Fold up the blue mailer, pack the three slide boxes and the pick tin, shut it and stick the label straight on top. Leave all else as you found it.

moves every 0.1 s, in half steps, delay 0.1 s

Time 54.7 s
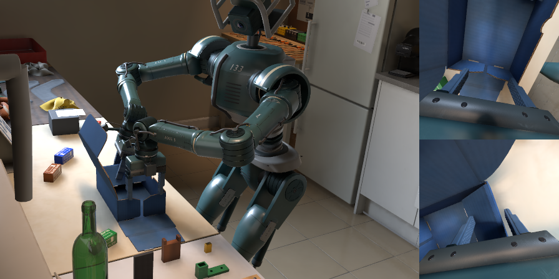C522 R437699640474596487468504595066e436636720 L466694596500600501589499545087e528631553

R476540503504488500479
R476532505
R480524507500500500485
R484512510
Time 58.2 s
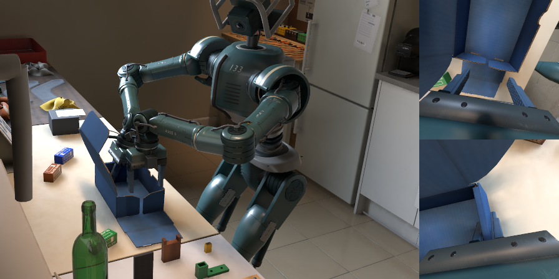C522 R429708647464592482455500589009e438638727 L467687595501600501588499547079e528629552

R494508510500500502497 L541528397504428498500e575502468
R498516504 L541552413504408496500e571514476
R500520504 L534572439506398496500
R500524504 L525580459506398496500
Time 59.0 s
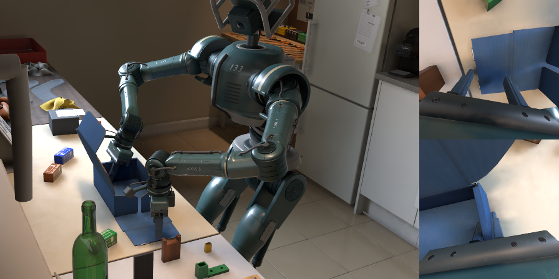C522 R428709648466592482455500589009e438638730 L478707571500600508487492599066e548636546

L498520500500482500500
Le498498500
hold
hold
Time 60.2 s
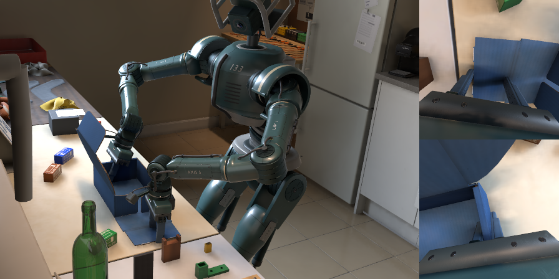C522 R428709648466592483455500589009e438638730 L476712573494600504467494594067e548638547

R500520502 L494490512489504540500
L494490512489502542500
L492488512489496544500
L490486514493492540500
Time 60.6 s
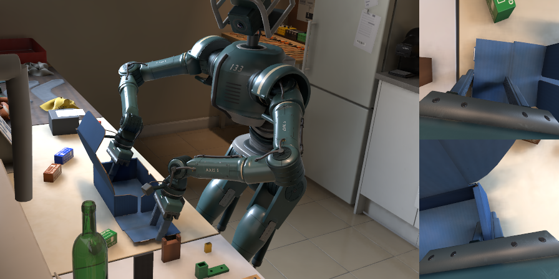C522 R428709649466592483455500589009e438638730 L476710573470595495468495595067e559638545

L492490514497494526500
hold
hold
hold
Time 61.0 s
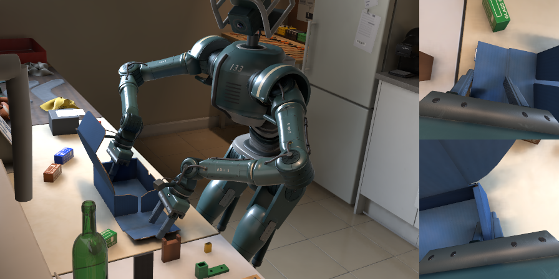C522 R428709649466592483455500589009e438637730 L476709573453587488463493593067e565640545

L496488514508490510500
L496474516513478518500e514498500
L494468516512476514500
L490462514512480508500
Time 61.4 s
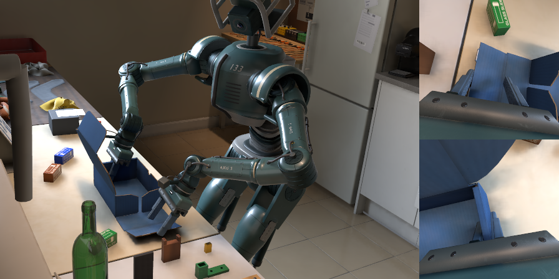C522 R428709649466592483454500589009e438638730 L475706574449585487456487589067e567640545

L484456514516478502500
L482450517520470497500
L476442517528454501500
L471434517534436505500
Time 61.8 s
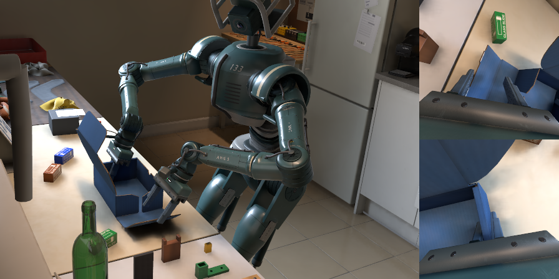C522 R428709648466592482454500589009e438638730 L473695576451586485437476574066e564639545

L471430519540420511500e454504505
L473432527542410515500e446508510
L479442535543406517500e444518516
L483452543541410517500e439524522
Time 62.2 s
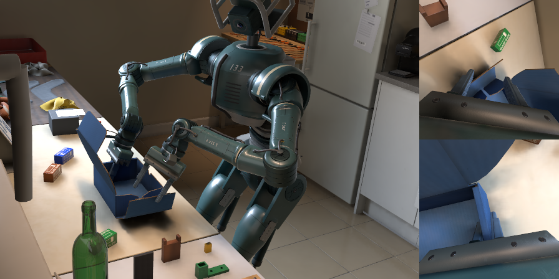C522 R428709649466592482454500589009e438638730 L468681580454587481412456517066e555640546

L486462554532426513500
L486474562522448509500
L484498557512472508500
L483524545504492502500
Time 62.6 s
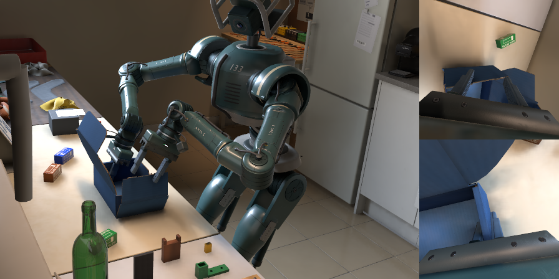C522 R428709648466592482454500589009e438638730 L465675589456587478419451469066e542645551

L483546531500508492500
L483554521497520482500
L484552516491538476500e478496509
L484544514485556472500e476484505
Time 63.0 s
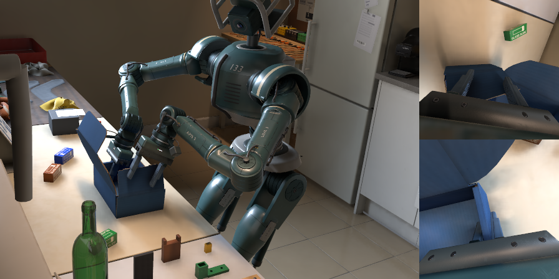C522 R428709648466592482454500589009e438638730 L462684597461590480414457473066e536650556

L484536516481570473500e472480505
L483532519481578473500
L481534521479584475500
L483538523479590477500
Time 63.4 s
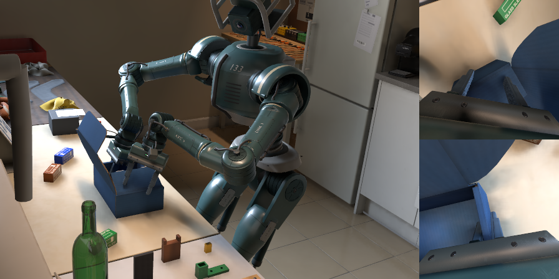C522 R428709648466592482454500589009e438638730 L458691600470594484407475525066e530646557

L485540520477588481500
L488542514478582485500e480486507
L492546506480572489500
L492548496484558490490
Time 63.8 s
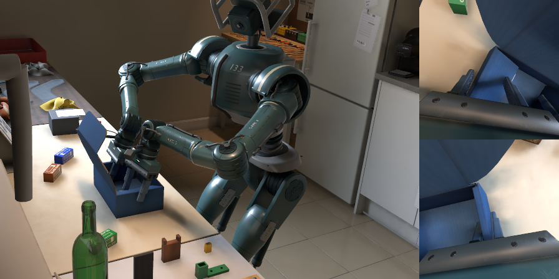C522 R428709648466592482454500589009e438638730 L455698604473595486433491573066e525643559

L492546486492534494500
L489540480498512498482
L491532476
L493522478498500500486
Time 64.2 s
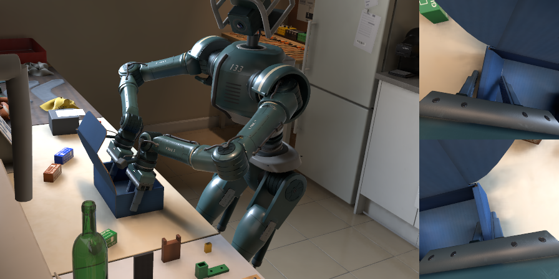C522 R428709648466592482454500589009e438638730 L454707601473595487455499589045e525644560

L499512482
L503504482500498498483
L505500480498498498500
L505498480496498498490
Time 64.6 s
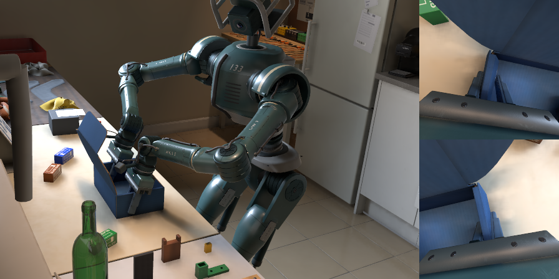C522 R428709648466592482454501589009e438638730 L453709599473596489456498590025e526645559

R496520508498502506500 L502498486496498498490
L502496488496498498490
L500498492496500500493
hold
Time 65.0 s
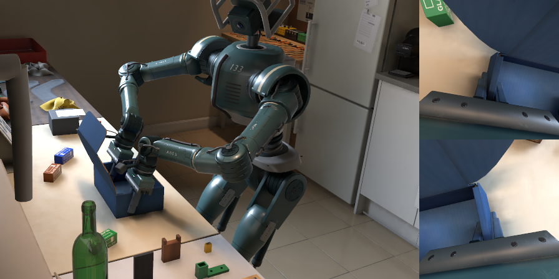C522 R428709648466592482455501589009e438638730 L454708598473596488455499589011e527644558

L500500496498500500496
hold
L500498496500500502504
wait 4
L498506496494500514500
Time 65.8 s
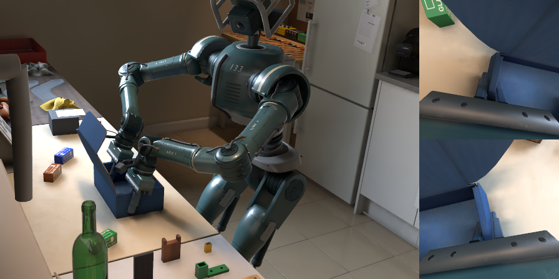C522 R428709648466592482455501589009e438638730 L454708597474596487455500589009e527644558

L498514496489500524500
L500526498491500520500e516514498
L504538500e510514502
R496520506 L508544502e506516504
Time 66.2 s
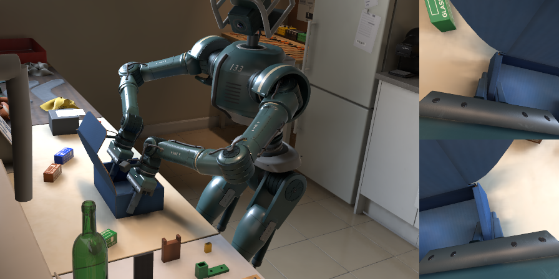C522 R428709648466592482455501589009e438638729 L453708597464592482455500589009e528645558

R496520506500502504507 L508546502500500500510
L508546502500500500505
R496520506498500506500 L508542502502502500500
hold
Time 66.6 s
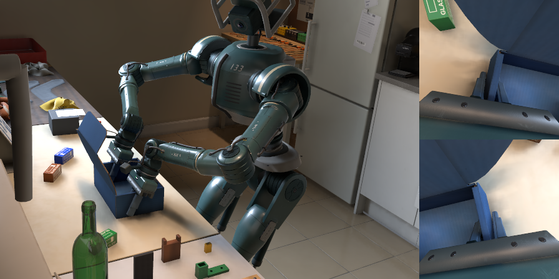C522 R428709648466592482455500589016e438638729 L453710597464591482455500589014e528646558

hold
hold
hold
hold
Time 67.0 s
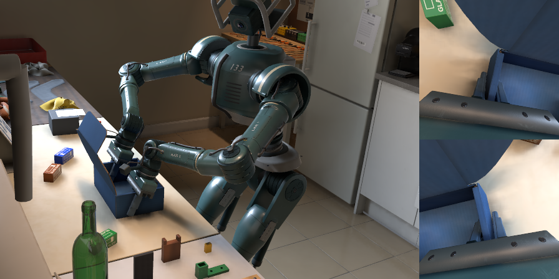C522 R428709648465592482455500589016e438638729 L453710597465592484455499589014e528645558

R498492506500500502520 L504508498494500506522
R498462506 L506472498
R502422504 L506414502496500508500
R512396506 L510362506e501440476
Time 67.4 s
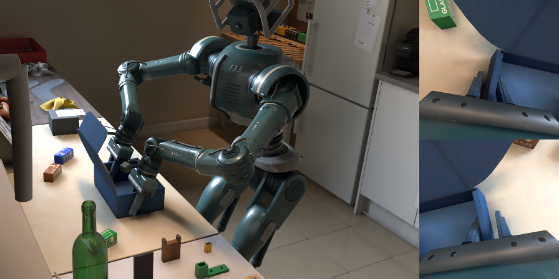C522 R428706649465592483455500589027e437636731 L454709597466592483455500589027e529645557

R514394514502500496500 L516348502e499426476
R509400524506500488504 L520352491500498500534e505428476
R503408544509500480500 L533366465502494498500e529436469
R498420564513500474500 L548388435506490494500e557446462
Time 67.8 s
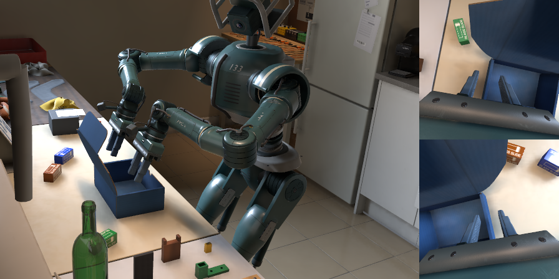C522 R431682653469594484455500589040e436626735 L458676596464591482455499589049e530632552

R489434582515500470500 L551424402508486490500e579456460
R483448591515500470500 L542458383510482488500
R479454597515500470500 L502486382512480486500
R481458593515500472500 L457504395512480486500
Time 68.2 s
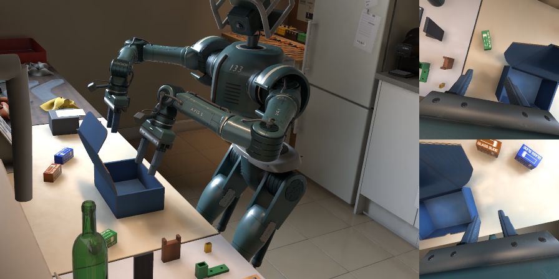C522 R428669671489599494455500589040e439618747 L467662575472595484445498583070e544622545

R486474558509500480500 L421520418512480486500
R495494522 L408530439512480486500
L409542453512480488500
L419556462510480488500
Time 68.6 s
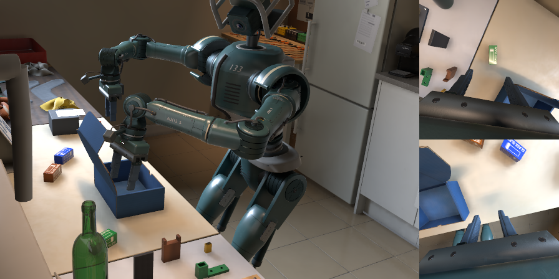C522 R426664681500600499455501589040e442616754 L451666558485598490433497574070e535623548

L445574478510480488500
L470586491510480488500e451526540
L488590498510480488500e465526533
L498582502508482490500
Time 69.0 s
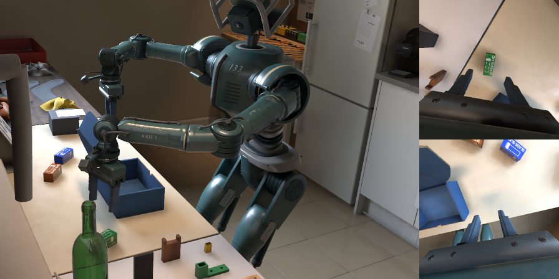C522 R426664681500600500455500589040e442616754 L441682554495600497423498563070e520627557

L500550502506488494500
L500518502
L500500502500500500500
hold
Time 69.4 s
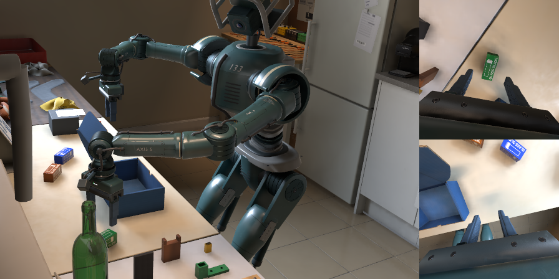C522 R426664681500600500455500589040e442616754 L441690554500600500418500557070e516631561

hold
hold
L500498500
L502498502
R500500500
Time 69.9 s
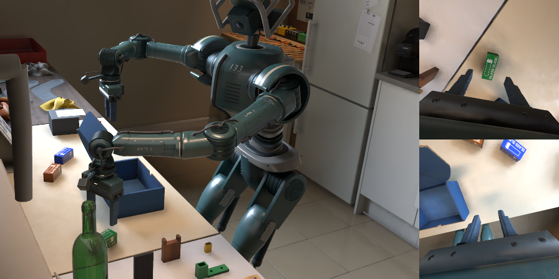C522 R426664681500600500455501589040e442616754 L441690554500600500418500558070e516631561

L500500500
hold
hold
L500532502500500500484
L498564504500502500500
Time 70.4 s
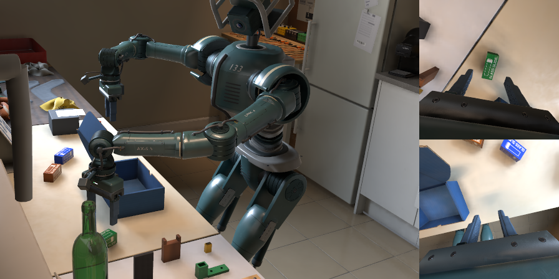C522 R426664681500600500455501589040e442616754 L442690554500600500418500558070e517631561

L498578504
L498566502
L502552500
L500538500
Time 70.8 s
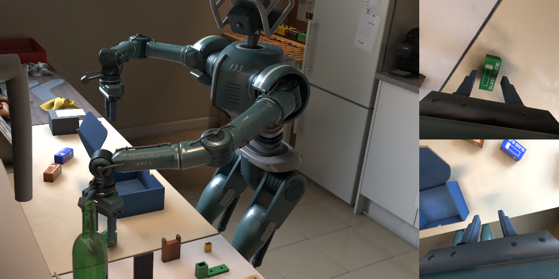C522 R426664681500600500455500589040e442616754 L441704555500600500419500558054e515637564

L500520498
L500508500
hold
L500500500500500500473
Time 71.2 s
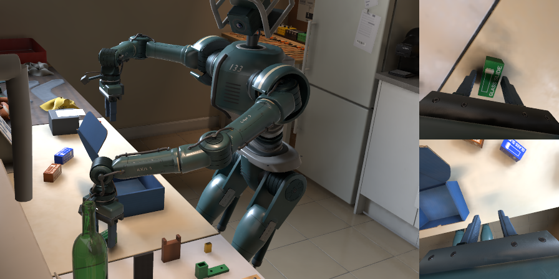C522 R426664681500600500455501589040e442616754 L441709555500600500419500558054e515639566

hold
hold
hold
hold
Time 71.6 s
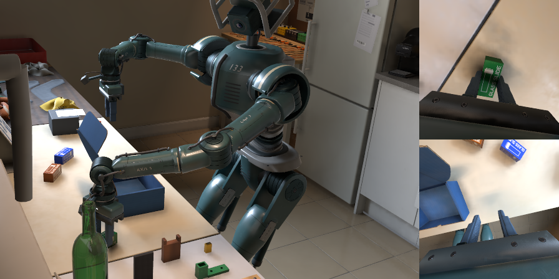C522 R426664681500600500455501589040e442616754 L441709555500600500419500558034e515639566

hold
L500500500500500500492
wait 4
L500444500
L500388502500502500500e513448468
L500358500500504500500
L506362504500508500500
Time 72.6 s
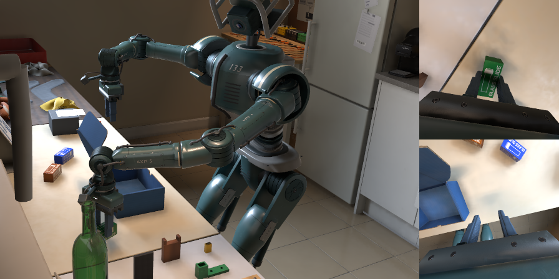C522 R426664681500600500455501589040e442616754 L441698555499600500419500559033e516635562

L522368511500514500500
L547380521500518500500
L579410534502520498500e567470452
L602444549502522498500e582484449
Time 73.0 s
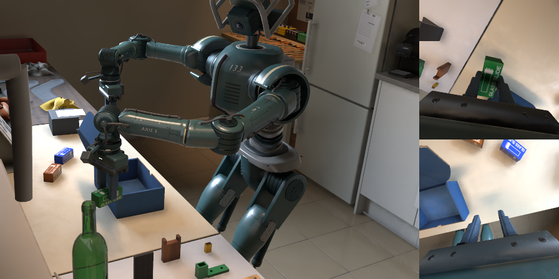C522 R426664681500600500455501589040e442616754 L446670557499600499425500566033e522624556

L606474569502522498500e577500460
L593492589502522498500e557506474
L545500611502520498500
L494502624500520498500
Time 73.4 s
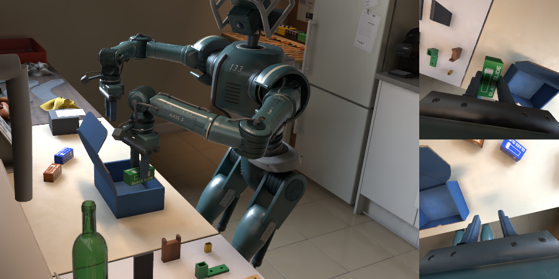C522 R426664681500600500455501589040e442616754 L466663571499600499437500577033e537622547

L452506626500522498500
L432512616502522500500
L427534604502516500500
L435560592500512500500e428520564
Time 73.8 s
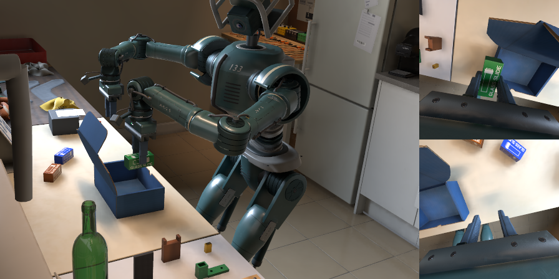C522 R426664681500600500455500589040e442616754 L460664596500600500449500586033e522624556

L454594565
L473618535
L488634512
L496632502
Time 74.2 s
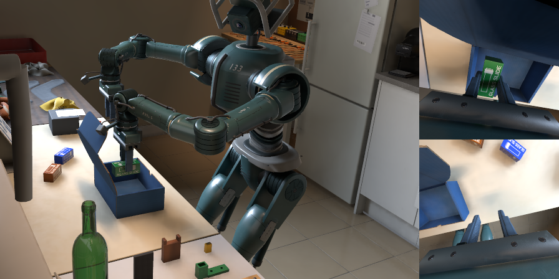C522 R426664681500600500455500589040e442615754 L449682611501600499454501589033e510631567

L502606498
L502572498e508528506
L500546498e504514504
L500532500
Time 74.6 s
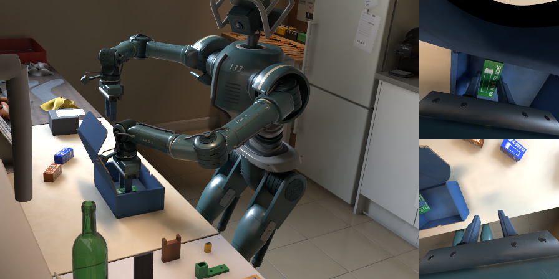C522 R426664681500600500455500589040e442615754 L449704611500600500454500589033e512642570

L500518500
hold
hold
hold
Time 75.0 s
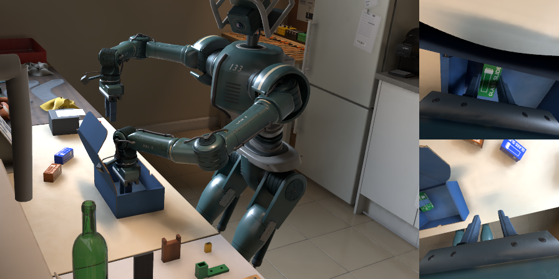C522 R426664681500600500455501589040e442615754 L449708611500600500454500589033e512643571

R464512507502538500500 L500500500500500500510
R428524514502574500500 L502492500
R413530519500588500500 L508454504
R415528519500590502530 L516412508
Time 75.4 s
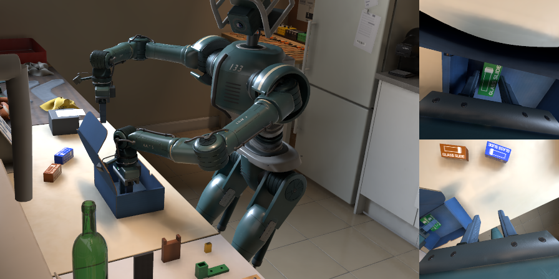C522 R416667683501600500487500599040e442616753 L449707611500600500454500589043e512643570

R417526519500590502500 L524392505
R419528518500590502500 L532394493e515454466
R420528516500590502500e489504474 L543406471e529452455
R424528516502590502500 L552420448500500500497
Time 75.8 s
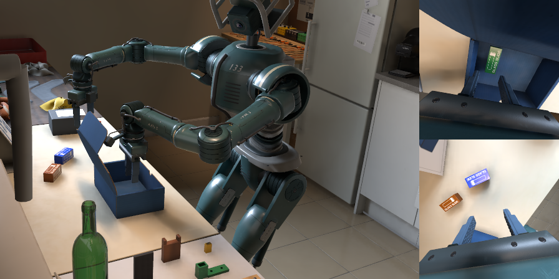C522 R399673687501600500551500586067e440619750 L455685611499600500454500589043e514635565

R430526514502590502500 L560436428
R436530512500590502500 L562450418
R444536510500590502500 L563460414
R456542509500590502500 L563466412
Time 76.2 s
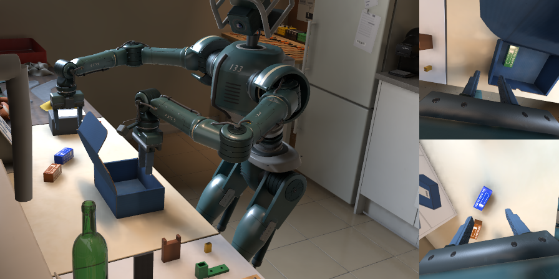C522 R386678689501600500590500544070e438621743 L466673598498600500454499589040e526628553

R474546505500590502500 L565468408
R490544502500582502500 L559470416
R500530500500552502500 L538480447500500498500
hold
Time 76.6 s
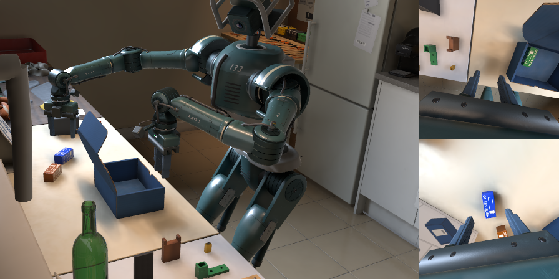C522 R380688690500600500597500477070e437625739 L480665578499600500454499589040e545625545

hold
R498500500500500500500
hold
hold
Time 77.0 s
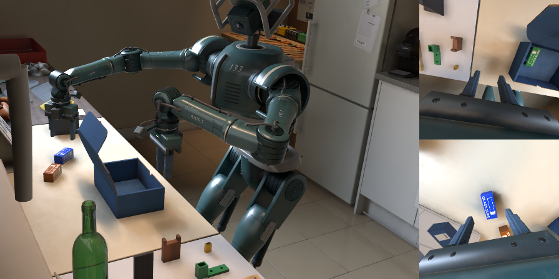C522 R380689690500600500596500473070e437625739 L481665577499600500454500589040e547624544

R502532498500500500484 L500500500
R502564496
R502576498
R500566500
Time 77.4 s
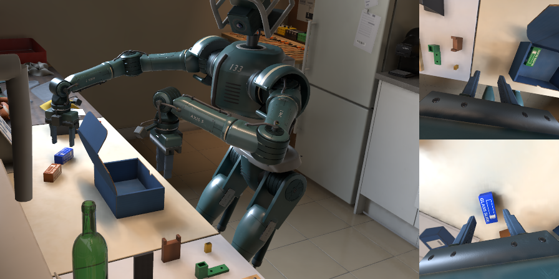C522 R380698690500600500596500473056e437628737 L481665577499600500454500589040e547624544

R500552500
R500538500
R500520500
hold
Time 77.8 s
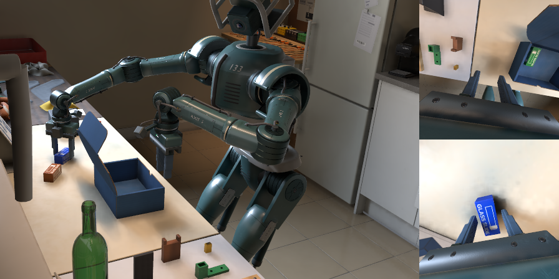C522 R380708690500600500596500473054e437633734 L481665577499600500454500589040e547624544

hold
R500500500500502500473
hold
hold
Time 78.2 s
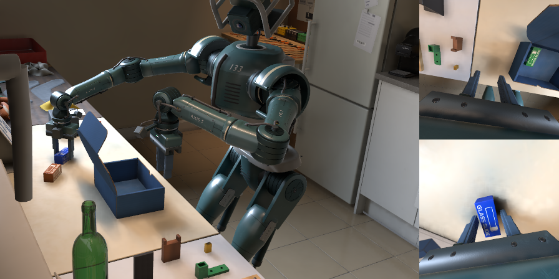C522 R380708690500600500596500472044e437634734 L481665577499600500454500589040e547624544

hold
hold
hold
R500500500500500500492
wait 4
R500448500
R502398500500496500500
